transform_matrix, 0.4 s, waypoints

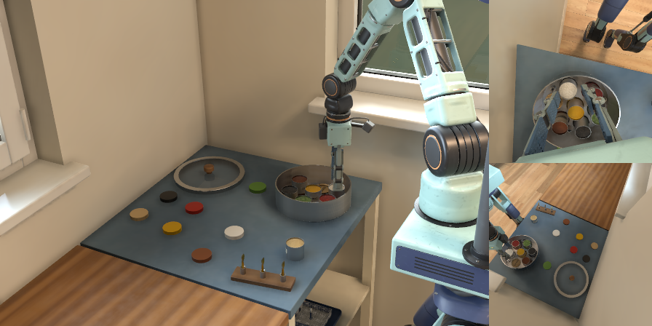R 395 -225 79, 1 0 -100, -50 87 0, 53. Base. Camera -254 1245 990, 48 -74 -47, -85 -52 -5
matrix: -0.868 -0.496 0.005 0.395 -0.496 0.868 -0.002 -0.225 -0.004 -0.004 -1.000 0.079; gripper: 0.053
base: 0.000 0.000 0.000

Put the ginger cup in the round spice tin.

matrix: -0.970 -0.244 0.005 0.391 -0.244 0.970 0.000 -0.152 -0.004 -0.001 -1.000 0.100; gripper: 0.062
base: 0.000 0.000 0.001
